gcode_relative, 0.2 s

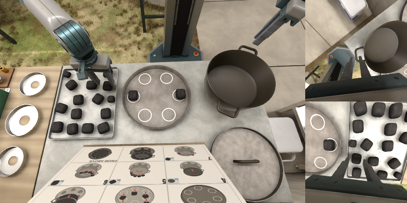R 515 -430 858, 1 0 -100, -8 -100 0, 55. L 407 206 966, 0 -14 -99, 88 -47 7, 22. Camera 824 -205 1426, -34 -2 -94, 2 100 -3

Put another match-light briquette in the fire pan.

T1 G91 G1 X-0.4 Y0.0 Z-13.0 A-0.1 B0.3 C0.0 S55.1
T2 G91 G1 X-0.1 Y0.1 Z0.0
